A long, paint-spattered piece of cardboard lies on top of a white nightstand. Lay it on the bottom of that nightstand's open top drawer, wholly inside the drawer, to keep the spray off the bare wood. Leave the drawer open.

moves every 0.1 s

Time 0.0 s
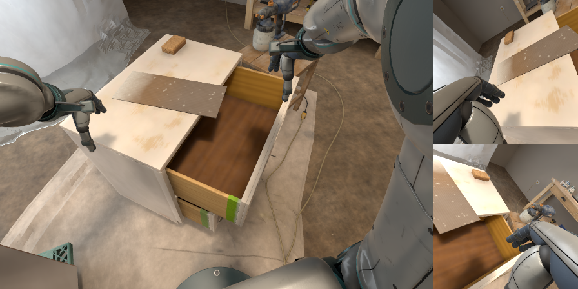C554 R541587366500600501488499599093t515490622i521603619m504605623r487605619l472601598e528505266 L431598336500600499512499401093t515510622i521397619m504395623r487394619l472398598e394530235

hold
hold
R498502500499501501500
R495505500497502503500
R491508501496502505500e508499507
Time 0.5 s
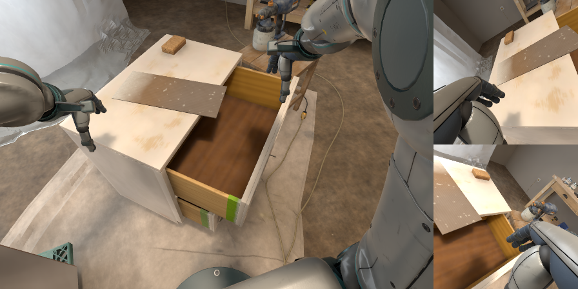C554 R540589366497600498490502599093t515490622i521603619m504605623r487605619l472601598e528505267 L431598336500600499512499401093t515510622i521397619m504395623r487394619l472398598e394530235

R487510502495503507500e513498509
R485512501493505509500e513499512
R482514501491507511500e514500515
R479515501490508512500e516501517
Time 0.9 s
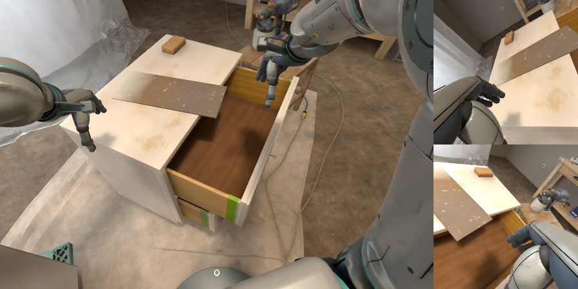C554 R532594366482598487497512599093t515490622i521603619m504605623r487605619l472601598e534505272 L431598336500600499512499401093t515510622i521397619m504395623r487394619l472398598e394530235

R478516501489509513500e518503518
R476516501487510514500e520504521
R476515501486512514500e522505522
R477514502485514514500e524507522
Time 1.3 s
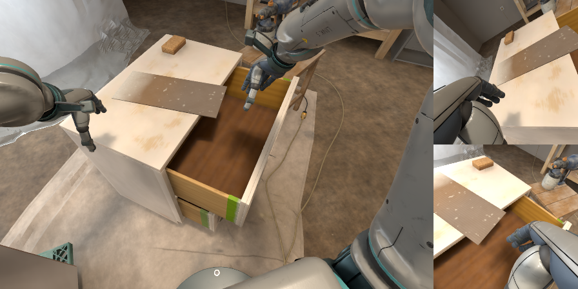C554 R522600366462589475507530595093t515490622i521603619m504605623r487605619l472601598e542506281 L431598336500600499512499401093t515510622i521397619m504395623r487394619l472398598e394530235

R477513503484516514500e526509524
R479511505484517513500e526511523
R481509506484518513500e527513523
R484508508483520512500e528516522
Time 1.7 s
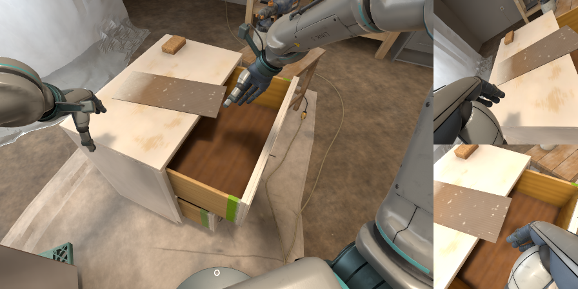C554 R511605368436570468522557579093t515490622i521603619m504605623r487605619l472601598e553511291 L431599336500600499512499401093t515510622i521397619m504395623r487394619l472398598e394530235

R488506511483521511500e528517521
R492505513484522511500e528519519
R497504515485523510500e527520516
R501504516484524509500e527521515
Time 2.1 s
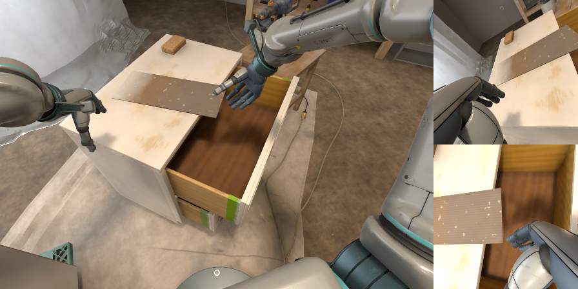C554 R508606375417551478534578552093t515490622i521603619m504605623r487605619l472601598e565519300 L431598336500600499512499401093t515510622i521397619m504395623r487394619l472398598e394530235

R506504517485523507500e525521513
R509504518487522507500e524521510
R512504518488522506500e522520508
R515504518488522505500e521519506
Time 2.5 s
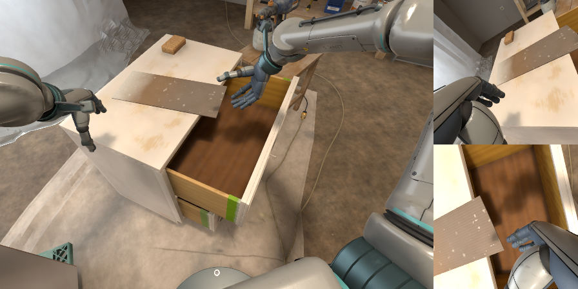C554 R512608383408540498538589523093t515490622i521603619m504605623r487605619l472601598e576528304 L431598336500600499512499401093t515510622i521397619m504395623r487394619l472398598e394530235

R517504517489521505500e519518505
R518504516490519505500e517517503
R517504513492516504500e514514502
R515504511493514503500e512512501
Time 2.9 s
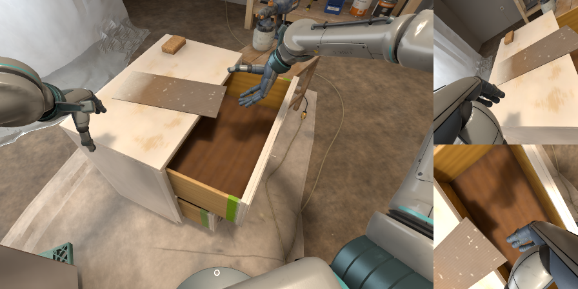C554 R520610390408535518535594500093t515490622i521603619m504605623r487605619l472601598e583536306 L431598336500600499512499401093t515510622i521397619m504395623r487394619l472398598e394530235

R513503509494512502500e509510501
R510503507496509501500e506507500
R506502504498505501500e504504500
R503501502499502500500e502502500
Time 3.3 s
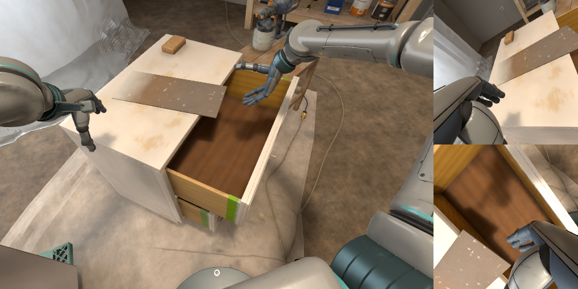C554 R523610393410534526533594491093t515490622i521603619m504605623r487605619l472601598e586539306 L431598336500600499512499401093t515510622i521397619m504395623r487394619l472398598e394530235

hold
R500500500
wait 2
R497510501501500502500t500512500i500489503m500488500r500488500l500492504
R495521503501500504500
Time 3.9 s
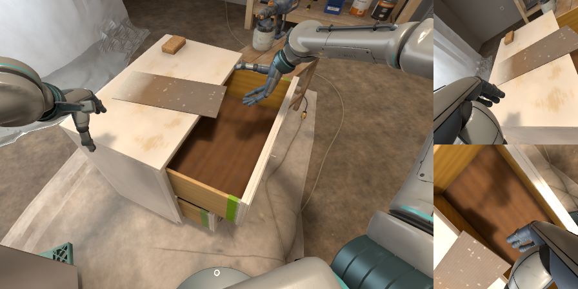C554 R523612394410533527532594491093t515493622i521601620m504602623r488603620l472600599e586540307 L431598336500600499512499401093t515510622i521397619m504395623r487394619l472398598e394530236

R492535506501499506500t500511500i500490503m500489500r500490499l501492504
R489543508502499508500t500512500i500491502m500489500r500490499l501494503
R487545508502499507500t500511500i500484501m500488500r500489500l500493503
R487537507502499505500t500509500i500488501m500488500r500487500l500491503
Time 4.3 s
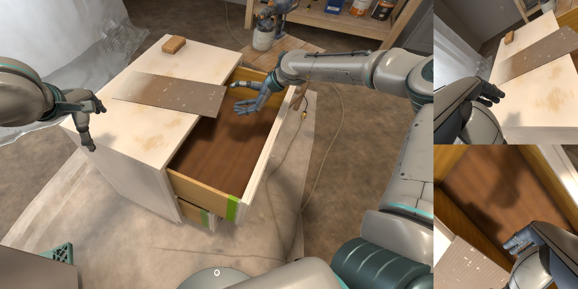C554 R518628396406524525523597493062t515509622i521586623m504586623r488587619l472590604e585552313 L431598336500600499512499401093t515510622i521397619m504395623r487394619l472398598e394530235

R487526505501500503500t500506500i500490500m500493500r500490500l500490503
R489515503t500505500i500499500m500495500r500495500l500496501
R494506501t500505500m500496500r500497500l500495501
R498502500t500500499i500497500m500498500
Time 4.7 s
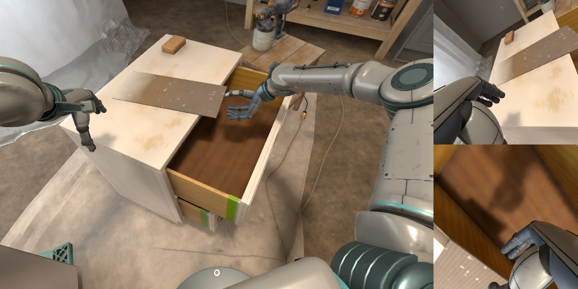C554 R514636398406521525520598494047t515516622i521578623m504578623r488578619l472581607e582558317 L431598336500600499512499401093t515510622i521397619m504395623r487394619l472398598e394530235

Rt501512498i499488499m500494499
Rt500501500i500500499m500499500
R498500500i500496500m500495500r500495500l500494501
R492501500t499501500i500496500m500496500l500489501
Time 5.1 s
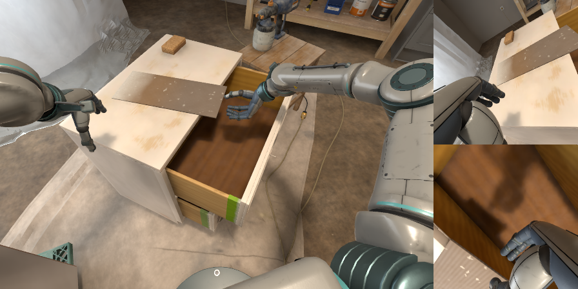C554 R514636398406521526520598494039t515520622i521574623m504574623r488576619l472577607e581558317 L431598336500600499512499401093t515510622i521397619m504395623r487394619l472398598e394530235

R484503501t500504500i500496500m500495500r500495500
R475503504i500494500m500495500r500495500l501496500
R471502505t500504500i500495500m500495500r500495500l501498500
R477501505t500504500i500494500m500495500r500495500l500497500
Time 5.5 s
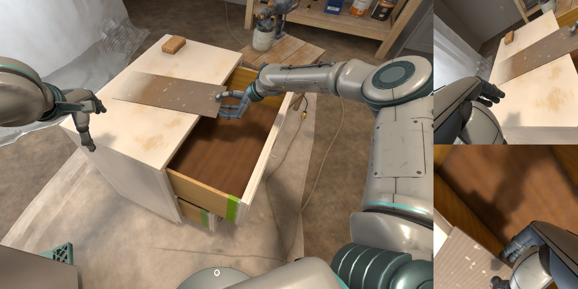C554 R504637399406521525520598494028t515524622i521566623m504567623r488569619l473568608e575559320 L431598336500600499512499401093t515510622i521397619m504395623r487394619l472398598e394530235

R486500504t500504500i500493499m500495500r500495500
R494499502t500504500i500494499m500495500r500495500l500499500
Rt500505500i500495499m500495500r500495500l500492500
Rt500505500i500495499m500495500r500495500
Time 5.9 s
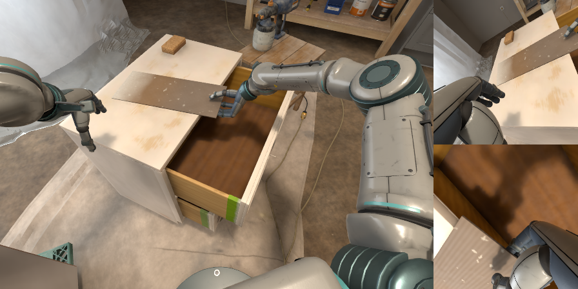C554 R500637400406521526520598494017t515528622i521559622m504562623r488563619l472566608e572559321 L431598336500600499512499401093t515510622i521397619m504395623r487394619l472398598e394530235

Rt500505500i500496499m500495500r500495500l500492499
R500500500t500505500i500496499m500495500r500495500l501493499
Rt500505500i500496499m500495500r500495500
Rt500505500m500495500r500495500l500498500
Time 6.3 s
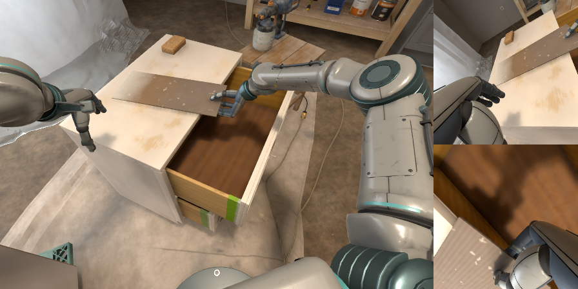C554 R500637400406521526520598494005t515534622i521553621m504555623r488556619l472554607e572559321 L431598336500600499512499401093t515510622i521397619m504395623r487394619l472398598e394530235

Rt500503500r500495500l500503501
Rt501510496i500496499m500498499r500494500l500499500
Rt502519491i499491496m500497497l501498500
Rt503525488i499487495m500495496r501496498l501498500
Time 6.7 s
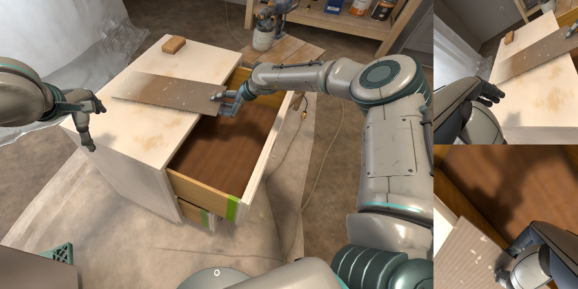C554 R500637400406521526520598494000t516537622i521552620m504552622r487551620l472554607e572559321 L431598336500600499512499401093t515510622i521397619m504395623r487394619l472398598e394530235

Rt502523489r501494498l501499500
Rt502523489m501494498l500499500
Rm501495498r501496498
R500500500500500500500r501495498
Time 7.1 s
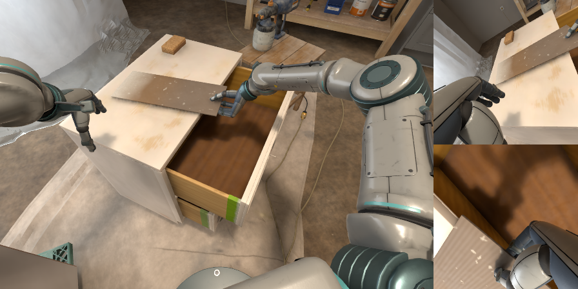C554 R500637400406521526520598495000t516537621i521552620m504551622r488550620l472554607e572559321 L431598336500600499512499401093t515510622i521397619m504395623r487394619l472398598e394530235

R500498500501499501500l500499500
R501491499505499503500
R503484499508500506500
R506476497510502509500l501499500e531502487
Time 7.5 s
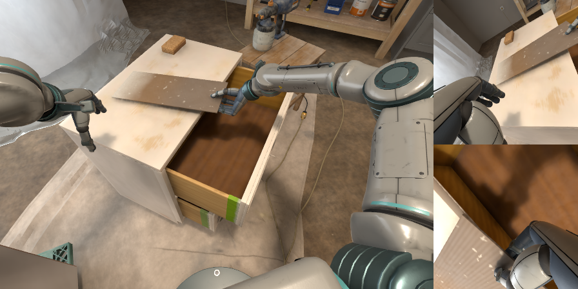C554 R501632400404512527513599503000t516537621i521551620m504551622r488549620l472553607e577559319 L431598336500600499512499401093t515510622i521397619m504395623r487394619l472398598e394530235

R509472495511504511500
R511469494512506513500
R511470494511508514500
R510476495508507511500t502524488m500498499r500498499
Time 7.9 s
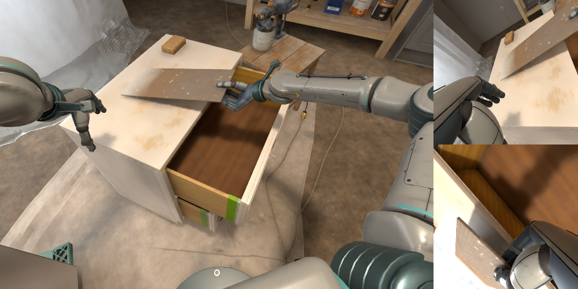C554 R505619398407489536496598519000t516537622i521550620m504550621r488547619l473552607e592562311 L431598336500600499512499401093t515510622i521397619m504395623r487394619l472398598e394530235

R507483496505505508500
R503490498503502505500
hold
hold
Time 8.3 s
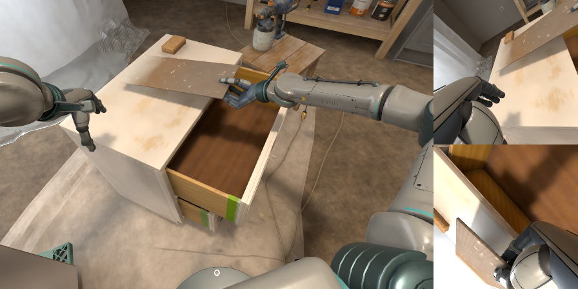C554 R507615397409483538491597523000t516537622i521550620m504550621r488547619l473552607e598565307 L431598336500600499512499401093t515510622i521397619m504395623r487394619l472398598e394530235

hold
R500500498500503500500
R500500496500508501500
R499500493499514502500
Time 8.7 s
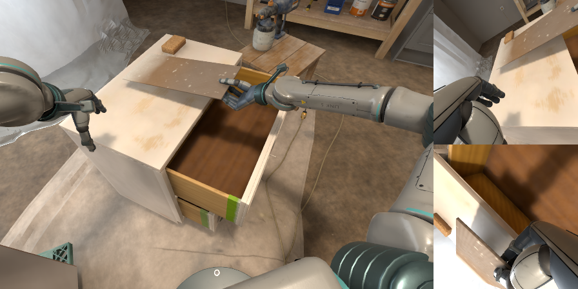C554 R507615396413482546492597523000t516537622i521550620m504550621r488547619l473552607e598564306 L431598336500600499512499401093t515510622i521397619m504395623r487394619l472398598e394530235

R499500491499519502500
R499500489499522501500
R498501489499523501500
R498501489500524502500e491494507
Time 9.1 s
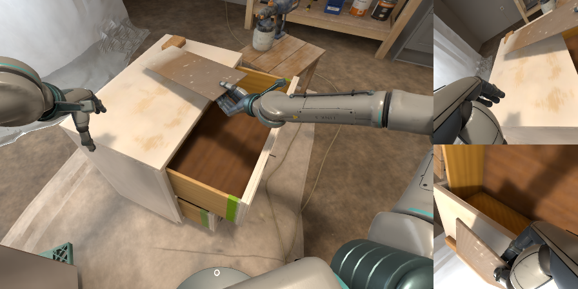C554 R507615393433481572498597523000t516537622i521550620m504550621r488547619l473552607e599561306 L431598336500600499512499401093t515510622i521397619m504395623r487394619l472398598e394530235

R499501490500524502500e487494510
R498500490500524502500t501525488m500499500
R498501489501524502500
R498501486501524502500
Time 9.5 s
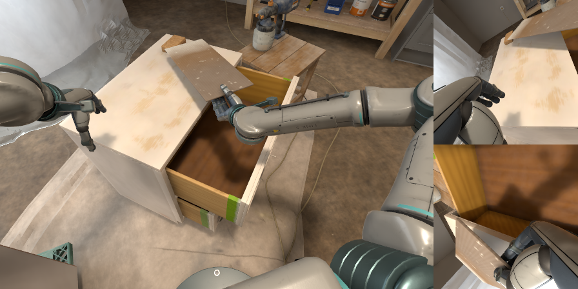C554 R507615389462479590504597524000t516537622i521550620m504551622r488548619l473552607e591558311 L431598336500600499512499401093t515510622i521397619m504395623r487394619l472398598e394530235

R498502482500524502500
R497502479499524501500
R497502477499523501500
R497503476499524500500
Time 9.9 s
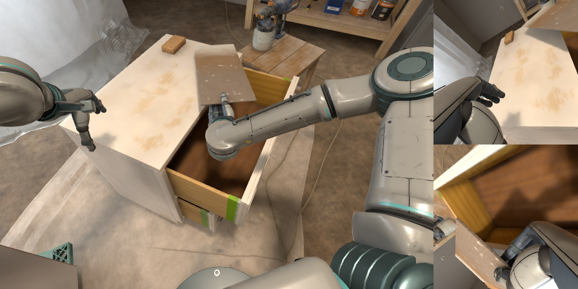C554 R508616379495480598510597520000t516537622i521550620m504551622r488548619l473552607e576555318 L431598336500600499512499401093t515510622i521397619m504395623r487394619l472398598e394530235

R497503476500524500500
R497503477500524500500
R497503477500524500500
R498506479500522499500
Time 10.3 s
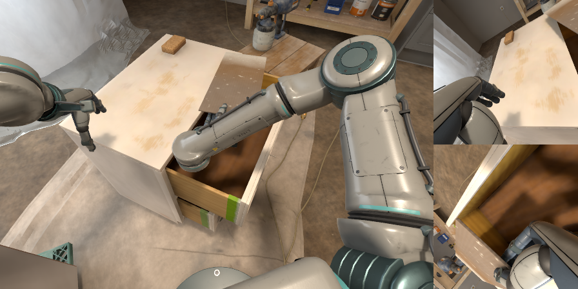C554 R508618369529480594517597515000t516537622i521550620m504551622r488548619l473552607e556552322 L431598336500600499512499401093t515510622i521397619m504395623r487394619l472398598e394530235

R498511483499519500500
R500522491495514502500
R502533499491508503500
R504541505488503505500
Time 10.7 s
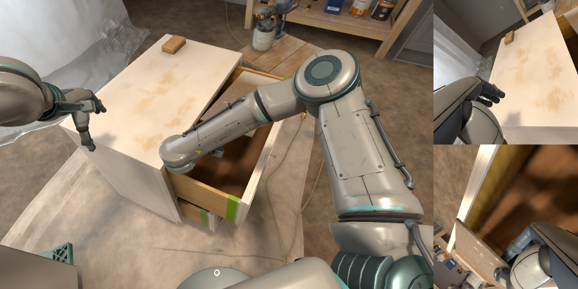C554 R509627366545488589517598505000t516537622i521550620m504551622r488548619l473552607e548559324 L431598336500600499512499401093t515510622i521397619m504395623r487394619l472398598e394530235

R504545507488501506500
R504544507489499506500
R503543506490498505500
R502540503492497504500
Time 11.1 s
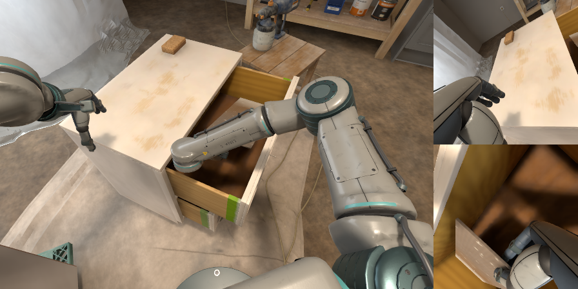C554 R510647369545507589509599488000t516537622i521550620m504551622r488548619l473552607e553572325 L431598336500600499512499401093t515510622i521397619m504395623r487394619l472398598e394530235

R501536500494497503500
R500531498493498503500
R498526496491499504500
R497524494488500505500
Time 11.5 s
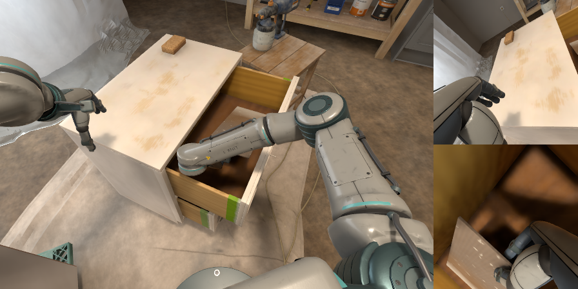C554 R510663367542521588503597475000t516537622i521551620m504551622r488548619l473552607e555581325 L431598336500600499512499401093t515510622i521397619m504395623r487394619l472398598e394530235

R497524493487500506500
R497524494487499506500t501525487m500499500r501497499
R498522494487499506500
R498516496490500504500
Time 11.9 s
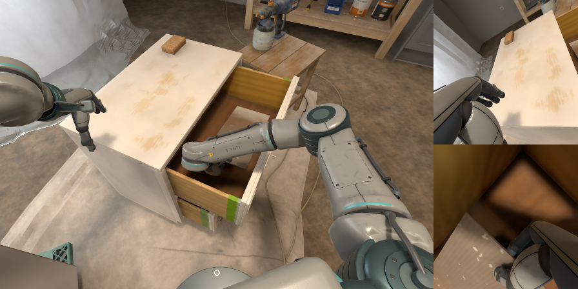C554 R508674365539541582495590457000t516538621i521552620m504551622r488549620l473552607e558587323 L431598336500600499512499401093t515510622i521397619m504395623r487394619l472398598e394530235

R499511498494500502500
R500505499497500501500
R500502499t501524488i499486494m500499499r501495498
hold
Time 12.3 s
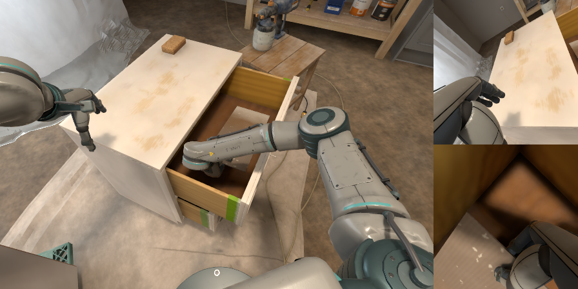C554 R508676364539544581494589454000t516538621i523553621m504551622r488548620l473552607e559589323 L431598336500600499512499401093t515510622i521397619m504395623r487394619l472398598e394530235

hold
R501503501497500504500t500518492i497489496r500497498
R502506502494500507500t499506498i498496499m500499500r500499499
R503511503491501510500t500499500i499501500m500501500r500501500l500501500
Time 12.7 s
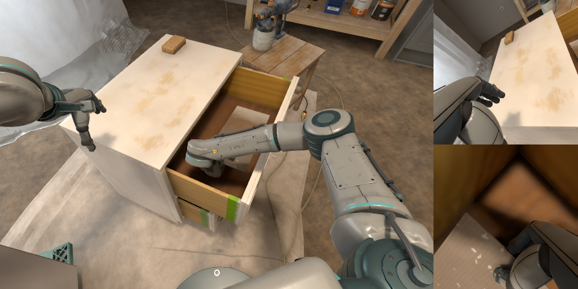C554 R508678365536551578488586450002t516535622i522554621m504551622r488549619l472553607e561590323 L431598336500600499512499401093t515510622i521397619m504395623r487394619l472398598e394530235

R504514504488501513500t500498500i501502501m500504501r500503500l500503500
R504515504489501512500t500498499i500504501m500506500r500505500
R503514502491500509500t499489499i500517502m500518501r500522501l500518500
R500512499493500505500t499489499i499517501m500515500r500516500l501519500
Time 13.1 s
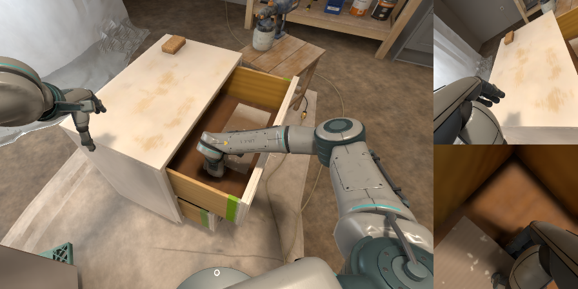C554 R509685365528566570476575439024t516526622i523566623m504563623r487563620l472565608e567593320 L431598336500600499512499401093t515510622i521397619m504395623r487394619l472398598e394530235

R498509496494500503500t498490500i498514500l502516499
R496505492495500503500t499500500i498502499r500505499l501504499
R494501489495500502500t500504501i499497500m500501500l499499500
R494500487495500502500i500496500r500502500
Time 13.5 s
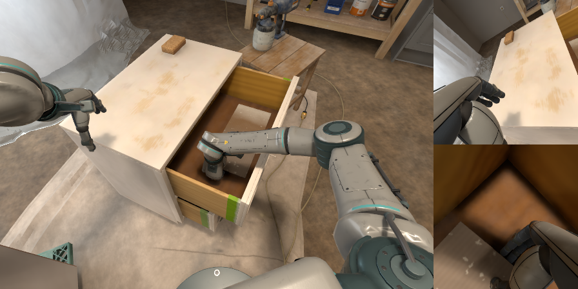C554 R507687361526572564473569433033t515523622i521572623m504570623r488570619l473573608e567595320 L431598336500600499512499401093t515510622i521397619m504395623r487394619l472398598e394530235

R493499486495499502500t500503500
R494497488496500502500l500499500
R495492489497500501500
R496482491498500501500
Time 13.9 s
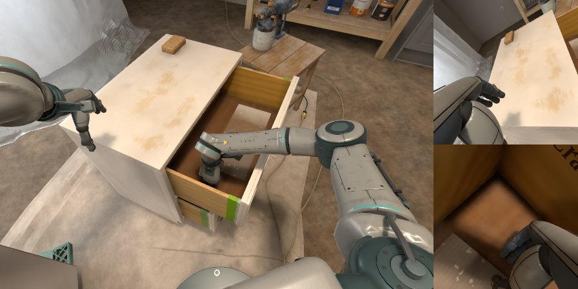C554 R505685356524576561472565430030t515525622i521570623m504570623r488570620l472572608e568595320 L431598336500600499512499401093t515510622i521397619m504395623r487394619l472398598e394530235

R497471494499500500500
R498459497
R499452498501500499500
R499447499502500499500
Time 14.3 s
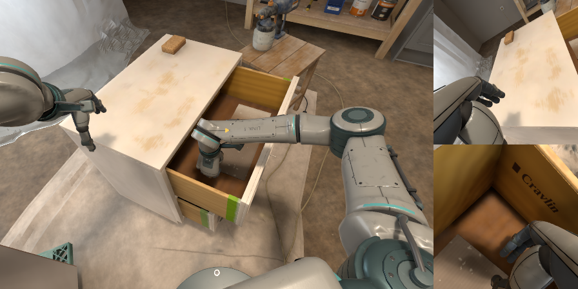C554 R504666354524576561472565430030t515525622i521570623m504570623r488570620l472572608e572586321 L431598336500600499512499401093t515510622i521397619m504395623r487394619l472398598e394530235

R500446499502501499500
R499445499502501499500
R500446499502500499500e507477499
R499445500502500499500e504478500
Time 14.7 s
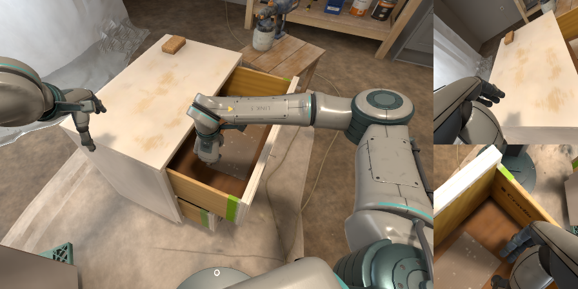C554 R504642354524573563473568432030t515525622i521570623m504570623r488570620l472572608e576575321 L431599336500600499512499401093t515510622i521397619m504395623r487394619l472398598e394530235

R500445500
R499445500502500498500
R499448499
R499456499501500499500
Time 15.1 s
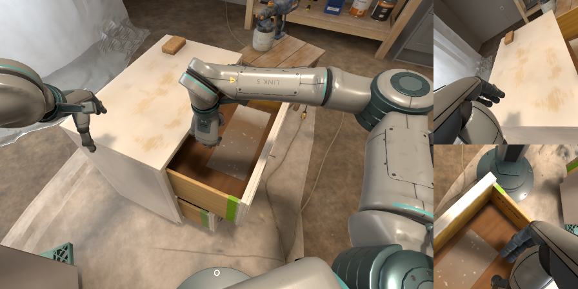C554 R504619353525571565474570434030t515525622i521570623m504570623r488570620l472572608e577565320 L431599336500600499512499401093t515510622i521397619m504395623r487394619l472398598e394530236

R500469500501501499500
R500485500
hold
hold
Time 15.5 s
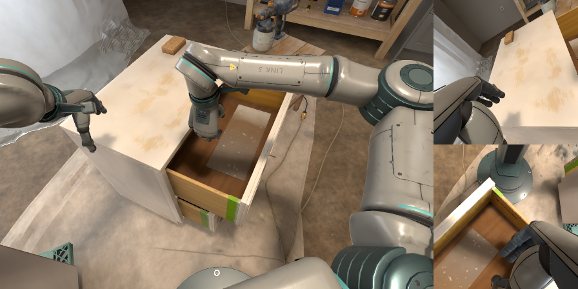C554 R504613353527571565474571434030t515525622i521570623m504570623r488570620l472572608e576561319 L431599336500600499512499401093t515510622i521397619m504395623r487394619l472398598e394530236

R500500501
hold
hold
hold
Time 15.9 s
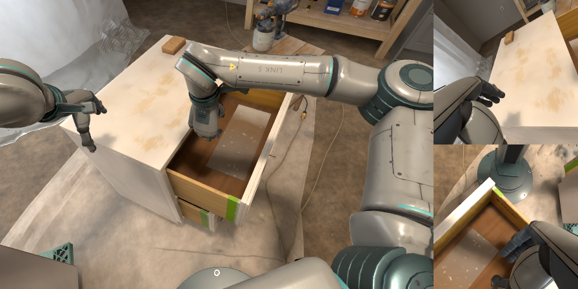C554 R504613353527571565474571434030t515525622i521570623m504570623r488570620l472572608e576560319 L431599336500600499512499401093t515510622i521397619m504395623r487394619l472398598e394530236

hold
hold
hold
hold
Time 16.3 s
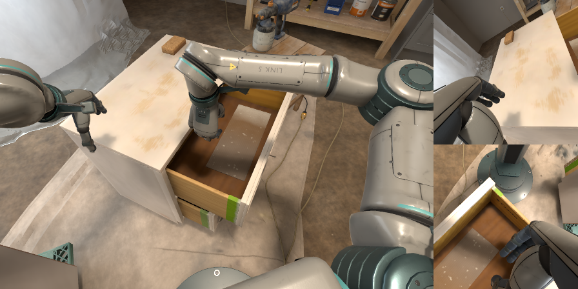C554 R504613353527571565474571434030t515525622i521570623m504570623r488570620l472572608e576560319 L431599336500600499512499401093t515510622i521397619m504395623r487394619l472398598e394530236

done
